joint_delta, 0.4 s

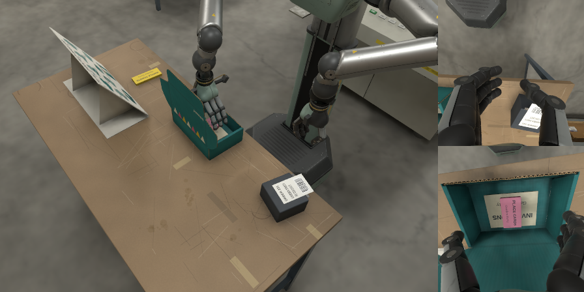R joints 92 -3 -114 55 -71 15 62, 614 5 120, -1 -1 -100, 3 100 -1, 126, tips 0 -91 135, 23 89 137, 0 90 136, -23 89 137. L joints 105 64 -123 121 -70 -4 54, 417 334 131, 0 0 -100, 0 100 0, 31, tips 0 25 145, 23 -24 146, 0 -24 146, -23 -24 146. Torso joints 796. Base. Camera 1143 722 1053, -39 -47 -79, -78 63 1

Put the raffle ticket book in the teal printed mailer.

R510639519649502447500500t500512508i500487509m500485510r500487509 L500500500500500500500501t500500500i500500500m500499501r500500500 B500500500
